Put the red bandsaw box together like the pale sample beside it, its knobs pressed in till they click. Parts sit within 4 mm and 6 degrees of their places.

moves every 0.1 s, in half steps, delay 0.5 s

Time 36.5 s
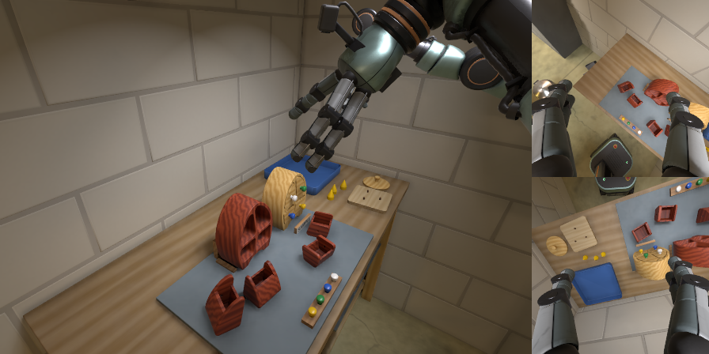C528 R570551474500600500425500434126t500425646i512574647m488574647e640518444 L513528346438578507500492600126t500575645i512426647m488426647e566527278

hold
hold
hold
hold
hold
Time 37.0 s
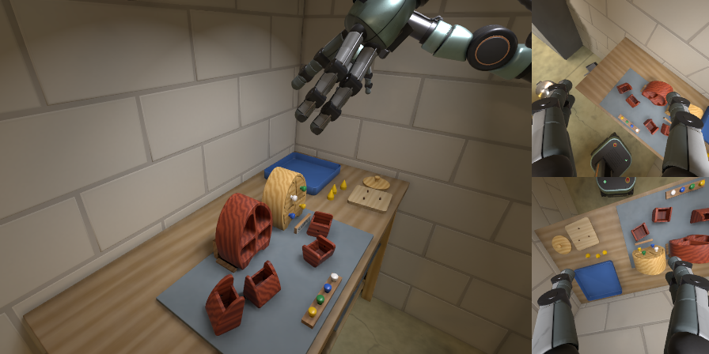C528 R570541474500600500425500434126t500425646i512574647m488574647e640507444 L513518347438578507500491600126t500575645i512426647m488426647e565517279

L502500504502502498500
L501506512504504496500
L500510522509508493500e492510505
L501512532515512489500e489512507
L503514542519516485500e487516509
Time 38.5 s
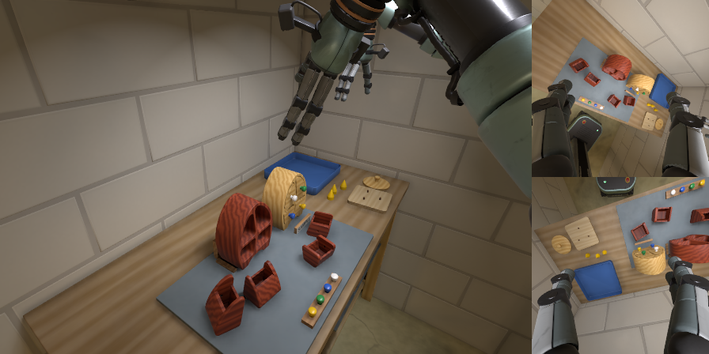C528 R570541475500600500425500434126t500425646i512574647m488574647e640508444 L514525372470580551517452586126t500575645i512426647m488426647e559524283

L452460548570496451500e485560533
Re502496498 L435464537570488449500e489566535
L422472526566482447500e491568537
Re500498500 L420482518562478447500e495566538
L423490516558476446500
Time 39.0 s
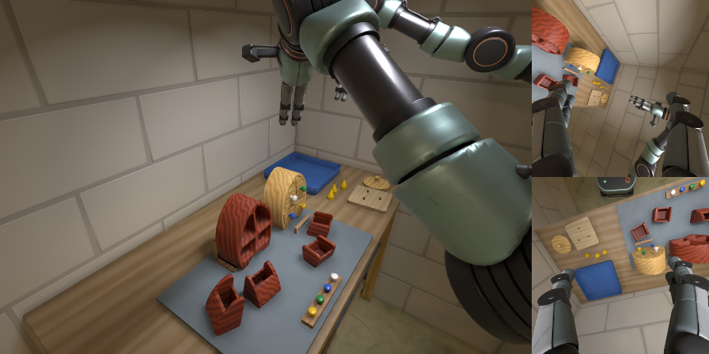C528 R570541475500600500425500434126t500425646i512574647m488574647e640508444 L512520395502545590499410545126t500575645i512426647m488426647e553537291

L435494515552476450500
L451498516546478451500
L461498517544480451500
L467498513542482453500
L467500507542482455500
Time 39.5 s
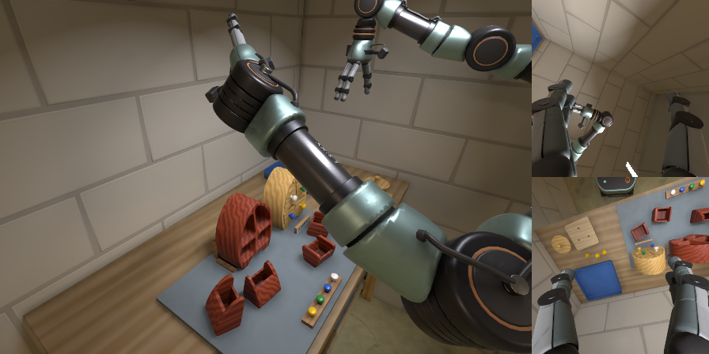C528 R570541475500600500425500434126t500425646i512574647m488574647e640507444 L489511404492478597447418477126t500575645i512426647m488426647e550557301

L468500500540482455500
L464500493540480453500
L465504489537480457500
L463514487536480455500
L463528487532482452500
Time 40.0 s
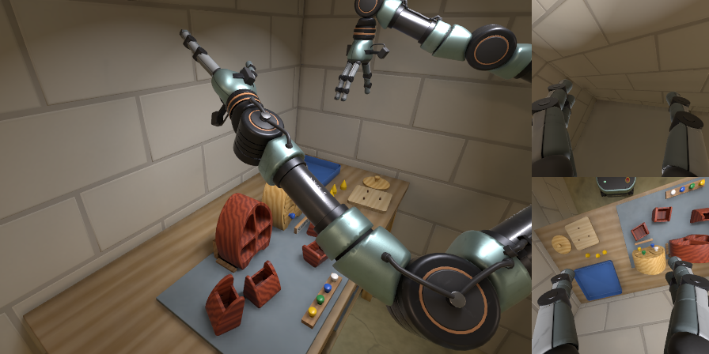C528 R570541475500600500425500434126t500425646i512574647m488574647e640507444 L476511408462454581428460444126t500575645i512426647m488426647e552568309

L465544491528484450500
L466560495524484448500
L470576502520486445500
L477588508516488445500
L489594513512492447500
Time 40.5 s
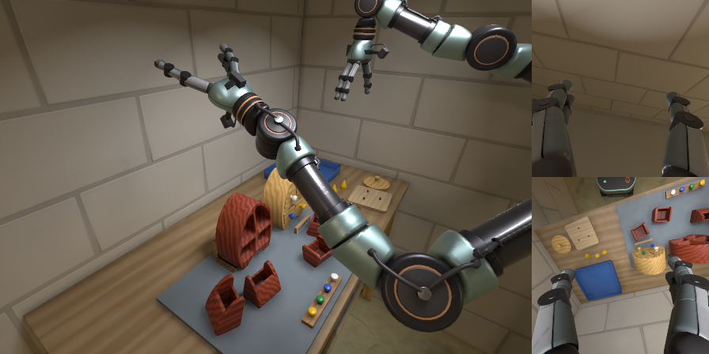C528 R570541475500600500425500434126t500425646i512574647m488574647e640507443 L464514405429454554434515426126t500575645i512426647m488426647e554577321

L499594518508494448500
L508594521506496450500
L518590523506496452500
L524582526503498456500
L528574528501500458500
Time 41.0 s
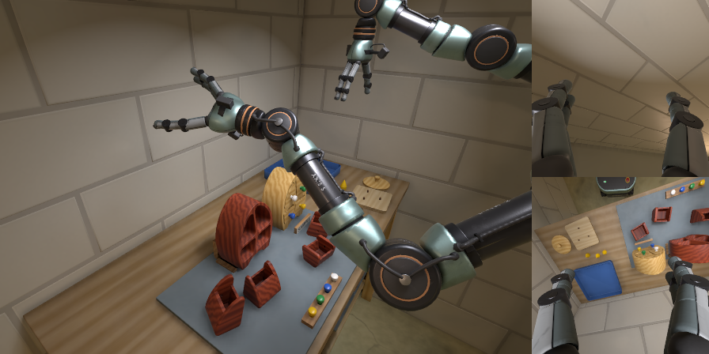C528 R570541475500600500425500434126t500425646i512574647m488574647e640507443 L455535406408488537462556426126t500575645i512426647m488426647e556582333

L532564527501502464500
L532554523500502468500
L533546519500502472500
L531536516500502476500
L527528514499502482500
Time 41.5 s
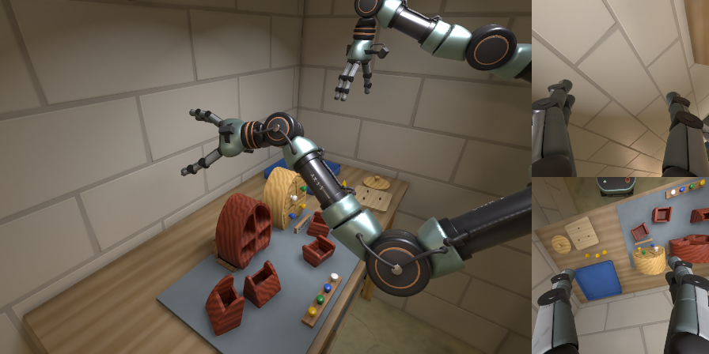C528 R570541475500600500425500434126t500425646i512574647m488574647e640507443 L458562412410527535494570429126t500575645i512426647m488426647e559585342

L523522514499502486500
L517514509499502490500
L510506505498502494500
hold
L504496498
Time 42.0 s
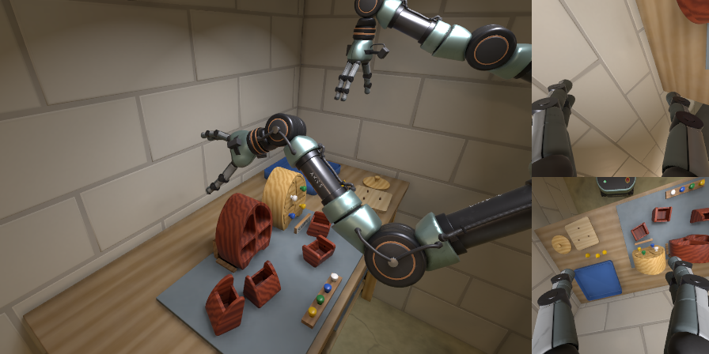C528 R570541475500600500425500434126t500425646i512574647m488574647e640507443 L466576418422550536511569429126t500575645i512426647m488426647e561587347

hold
hold
hold
hold
L504496500
L506494498
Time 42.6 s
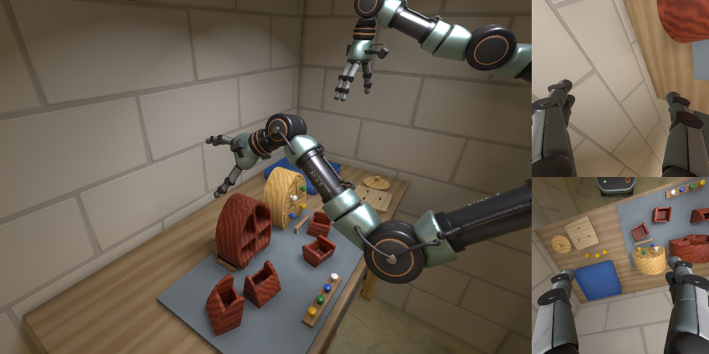C528 R570541475500600500425500434126t500425646i512574647m488574647e640507443 L469579420426556537515568428126t500575645i512426647m488426647e561587349

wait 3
L521504490496496496500t500493500i500507500m500507500
L540512477490492493500t500488500i500512500m500512500
L557518466485488489500t500488500i500512500m500512500
L570526457479486484500t500490500i500511500m500511500
L576532454477484482500t500493500i500511500m500511500
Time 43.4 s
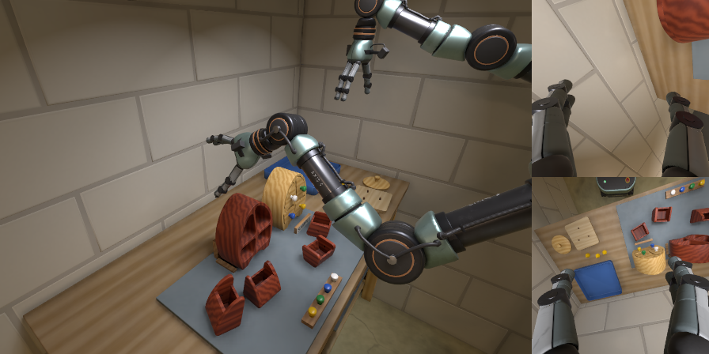C528 R570541475500600500425500434126t500425646i512574647m488574647e640507443 L469579420426556537515568428126t500575645i512426647m488426647e561587349

L576538452475482482500t500495500i500511500m500511500
L574546456475482482500t500495500i500511500m500511500
L570556457475482482500t500494500i500504500m500504500
L565564461473482482500t500493500i500504500m500504500
L559570466475482482500t500492500i500503500m500503500
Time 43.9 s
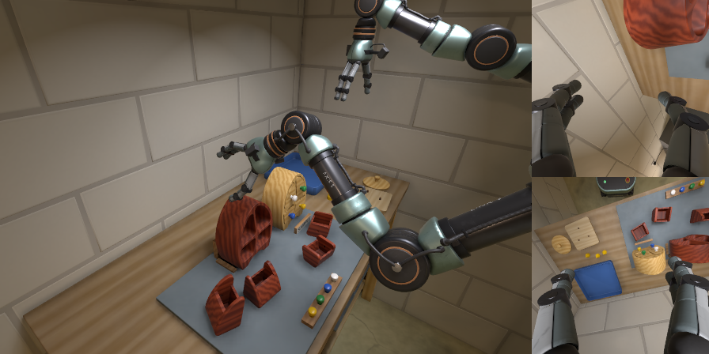C528 R570541475500600500425500434126t500425646i512574647m488574647e640507443 L480584412428565525526558423106t500562646i512439647m488439647e565591348

L550580472475480482500t500501500
L538588479475480482500t500492500i500510500m500510500
L525594490475480482500t500497500i500501500m500501500
L512594497475480484500
L504584502479484486500
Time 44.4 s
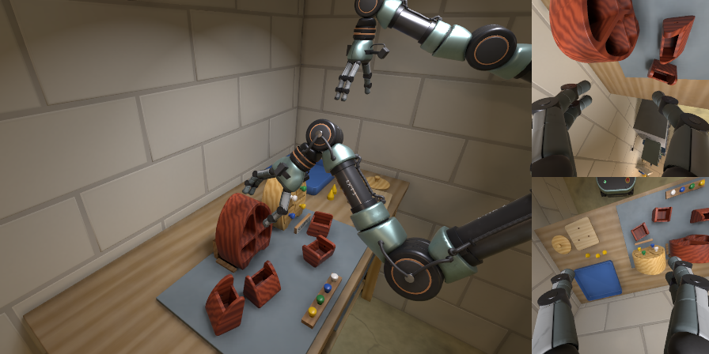C528 R570541475500600500425500434126t500425646i512574647m488574647e640507443 L499598400438578497547534418085t500553646i512451647m488451647e575599350

L502572506483486489500
L500554504489490493500
L502534502492494495500
L502514500
hold
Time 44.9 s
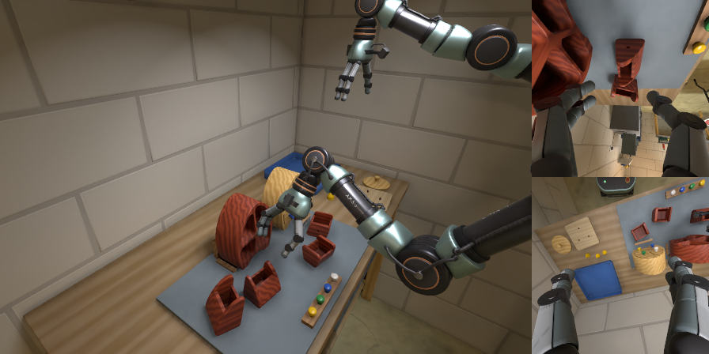C528 R570541474500600500425500434126t500425646i512574647m488574647e640507443 L507623394455583468565506424074t500547646i512456647m488456647e584602358

hold
hold
L500520494500498500500
L497542488
L493550485
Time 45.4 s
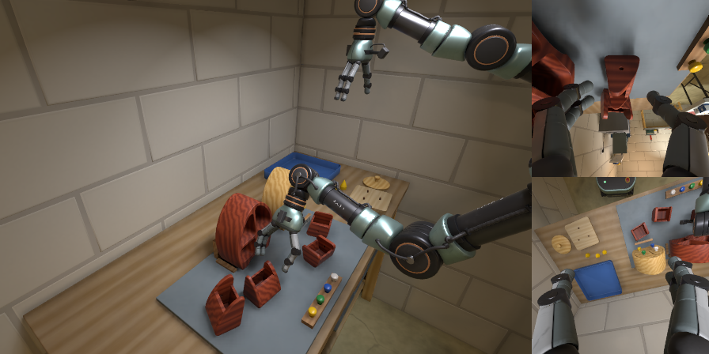C528 R570541475500600500425500434126t500425646i512574647m488574647e640507443 L507637395464582455571493430075t500547646i512455647m488455647e583599364

L493550485t500498500i500501500m500501500
L495544486i500503500m500503500
L497532488i500501500m500501500
L500514494t500497500i500503500m500503500
L502502498t500491499i500507499m500507499
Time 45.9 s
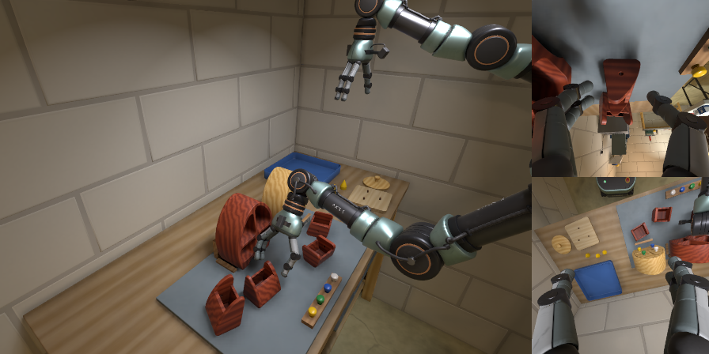C528 R570541475500600500425500434126t500425646i512574647m488574647e640507443 L506641394464582455572493431075t500547646i512454647m488454647e583599363

Lt500500499i500499500m500499500
Lt500498500i500503500m500503500
Lt500495500i500505500m500505500
Lt500495500i500505500m500505500
Lt500495500i500505500m500505500
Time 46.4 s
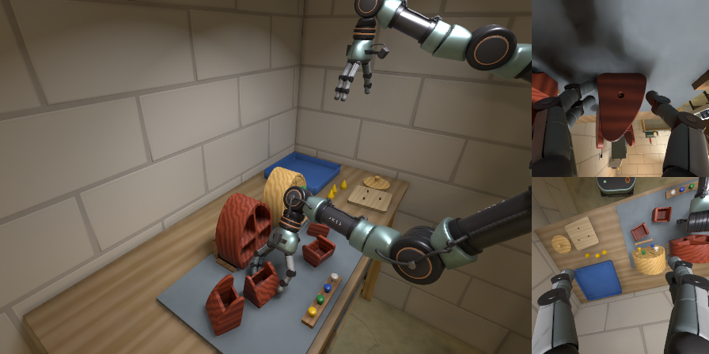C528 R570541475500600500425500434126t500425646i512574647m488574647e640507443 L504652391464582455572493431072t500545646i512456647m488456647e582600361

Lt500501500i500500499m500505500
Li500500499m500505500
Lt500499500m500501500
Lt500488498i500508500m500506499
Lt500477495i500515498m500513497
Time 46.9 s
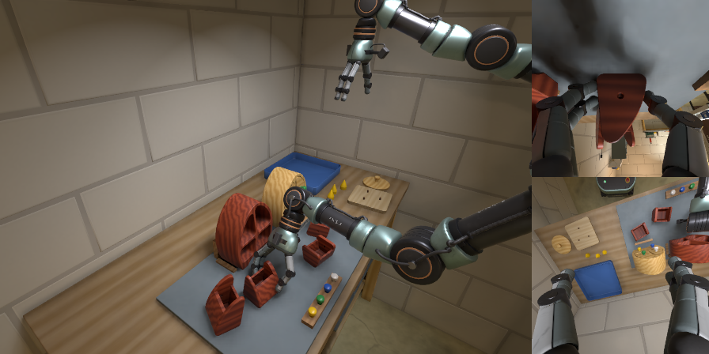C528 R570541475500600500425500434126t500425646i512574647m488574647e640507443 L504652391464582455572493430060t500539646i512461647m488463647e582600361

Lt500471492i500521496m500520495
L502494500i500521496
L504478500t500473492i500523496m500522495
L504462500500502500500
L504460500500508500500
L506466500500516502500t500475493i500522495m500520495
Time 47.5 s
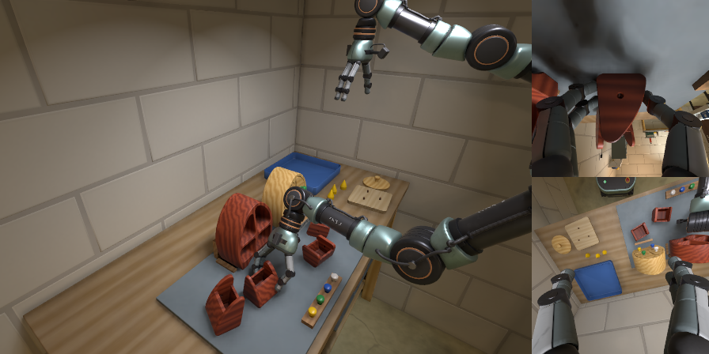C528 R570541475500600500425500434126t500425646i512574647m488574647e640507443 L504652391464582455572493430056t500537645i512462646m488465647e582600361

L508472503498522502500
L508476503498528500500
L508478505500532500500
L508480503500536502500
L508482503498536500500
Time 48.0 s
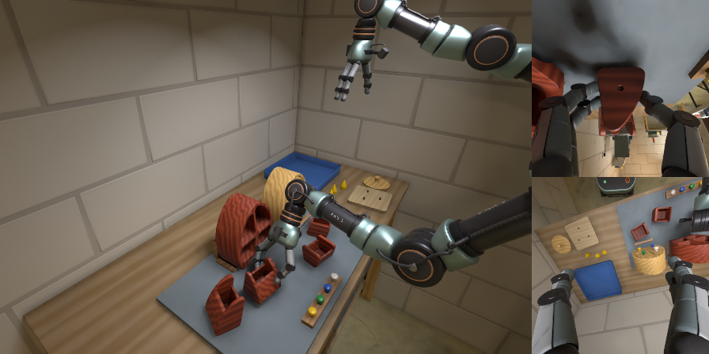C528 R570541475500600500425500434126t500425646i512574647m488574647e640507443 L504645391462582457568494427049t500533645i512465646m488469646e583600360

L508482503498536500500
L510484503500536500500
L510484503500536500500
L508484503498534498500
L506484502498536498500
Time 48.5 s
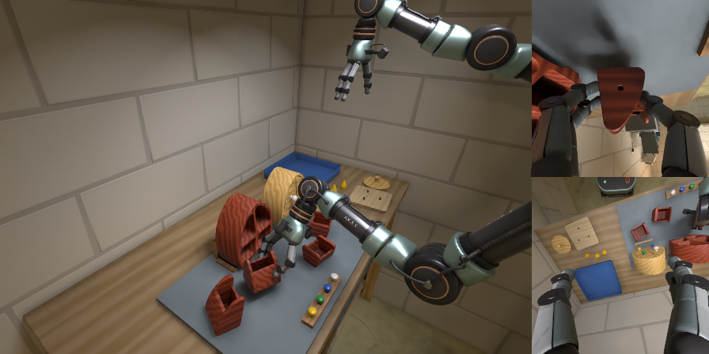C528 R570541474500600500425500434126t500425646i512574647m488574647e640507443 L506639392450582471541493409049t500533645i512465646m488469646e588606352

L508486503500536498500
L508486503500536498500
L508484501500536500500
L508484501500534500500
L508484503502534500500
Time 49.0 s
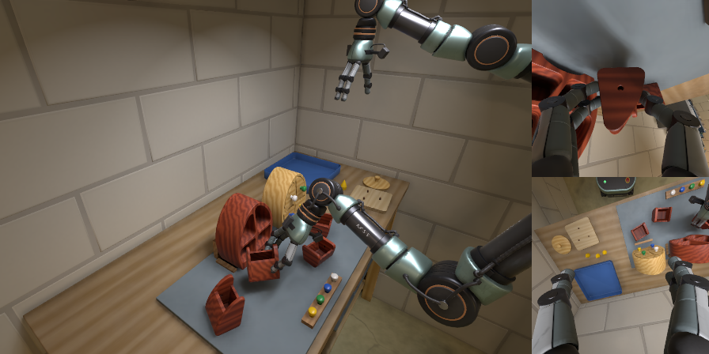C528 R570541474500600500425500434126t500425646i512574647m488574647e640507443 L507636394444582488508492401049t500533645i512465646m488469646e590608342

L508484503502534500500
L508482503502536500500
L508482503502536500500
L508482503502532500500
L508484503502528502500
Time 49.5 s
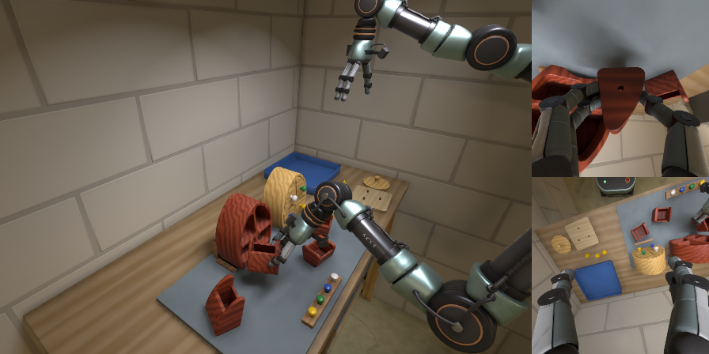C528 R570541474500600500425500434126t500425646i512574647m488574647e640507443 L508633395444583506478492403049t500533645i512465646m488469646e589608333

L502488506502520502500
L493490510500514500500
L483492515
L481496517
L489498511
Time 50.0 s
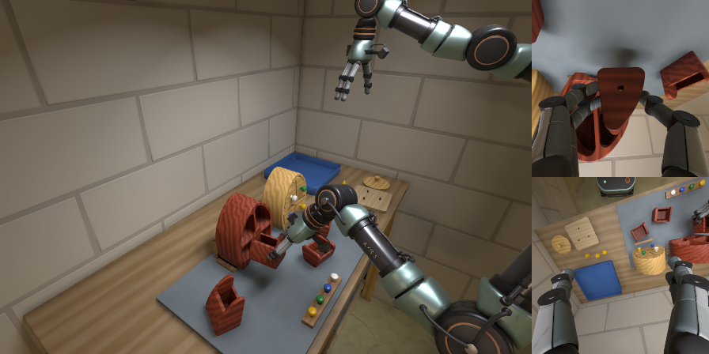C528 R570541474500600500425500434126t500425646i512574647m488574647e640507443 L510629396449582526447493416049t500533645i512465646m488469646e583603317

hold
hold
hold
hold
L504486500500500504500
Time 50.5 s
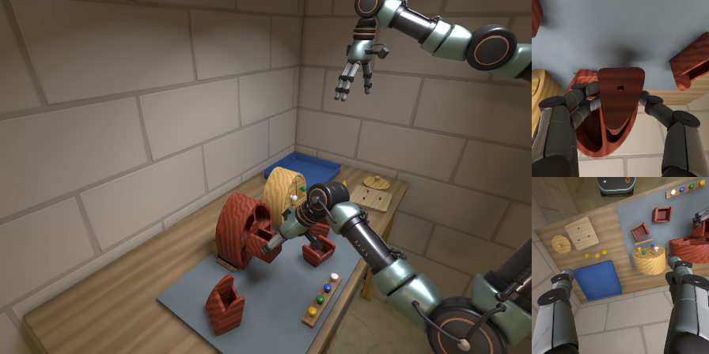C528 R570541475500600500425500434126t500425646i512574647m488574647e640507443 L506628400451582529441493419049t500533645i512465646m488469646e580602320

L506478502499500508500
L506484502
hold
hold
hold
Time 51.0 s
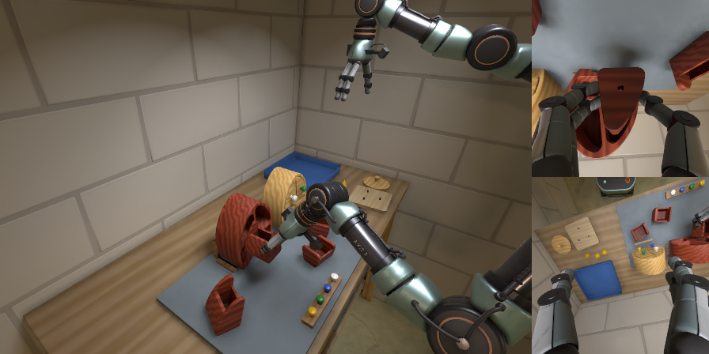C528 R570541474500600500425500434126t500425646i512574647m488574647e640507443 L506627399450582529442493419049t500533645i512465646m488469646e580602320

L502496500
L498496504
L495498508498502500500
L493498508
L494498506
L494496506
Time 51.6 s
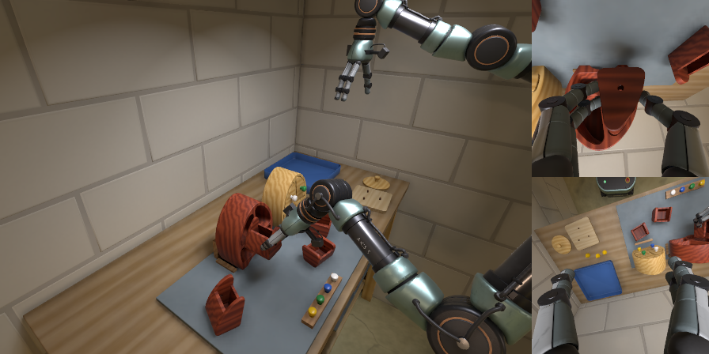C528 R570541474500600500425500434126t500425646i512574647m488574647e640507443 L506625400448580529442491419049t500533645i512465646m488469646e580602321

L494496506
L496496506i500523494
L498496504
hold
hold
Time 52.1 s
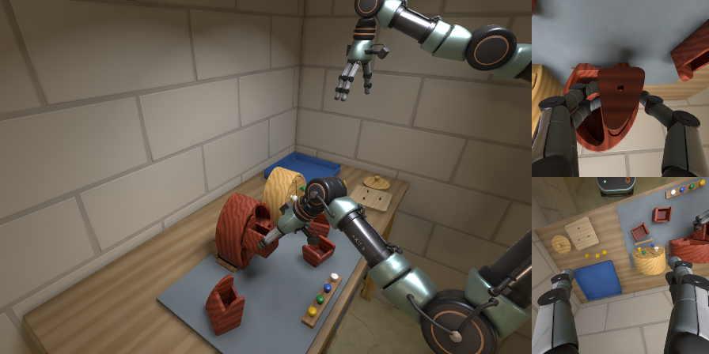C528 R570541475500600500425500434126t500425646i512574647m488574647e640507443 L504625402448581528441491420049t500533645i512465646m488469646e580602324

hold
L489498509
L472498522
L468498526
L474498522t500481496i500517496m500515497
L487498511t500493499i500506499m500505499
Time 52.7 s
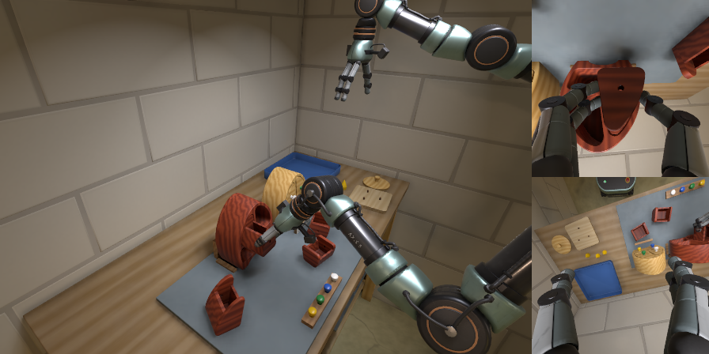C528 R570541475500600500425500434126t500425646i512574647m488574647e640507443 L503625403448581528441491420049t500533645i512465646m488469646e579602326

L498496502t500501500i500499500m500499500
Lt500502500i500498500m500498500
Lt500503500i500497500m500497500
Lt500504500i500496500m500496500
Lt500508500i500492500m500490500
